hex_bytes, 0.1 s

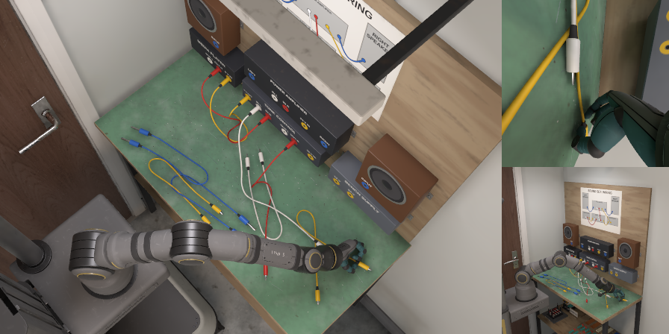R 289 1592 387, 58 73 -36, 53 0 85, 8, tips 14 24 90, 15 54 91, 6 37 62. Base. Camera 1593, 0 92 39, 100 0 0

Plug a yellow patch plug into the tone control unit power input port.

800800800800800800F748008008008067F4801800800800800800800
